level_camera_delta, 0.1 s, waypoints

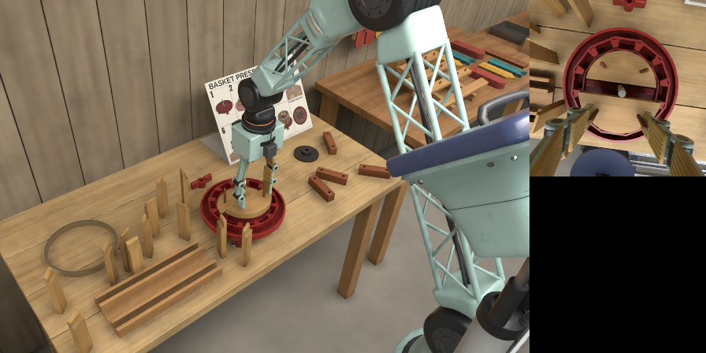R 27 946 1044, 0 100 0, 75 0 66, 87. Base. Camera 1096, 4 64 76, 100 -6 0

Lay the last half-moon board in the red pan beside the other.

R494520506500500500490
